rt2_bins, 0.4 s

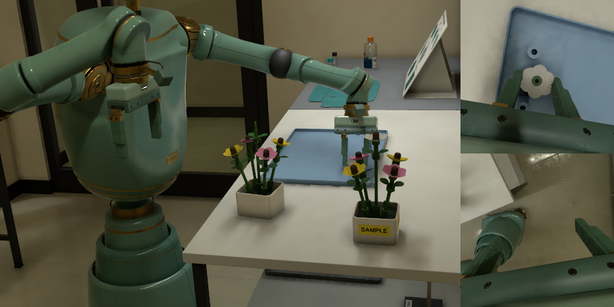R 361 -441 1083, 0 0 -100, 0 -100 0, 110. L 607 194 834, 5 -35 -94, -99 -12 -1, 44. Base. Camera 1047 -1427 1457, -42 84 -33, 90 42 -8

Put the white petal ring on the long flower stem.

0 128 128 128 128 128 128 0 122 116 173 128 128 127 177 128 128 128
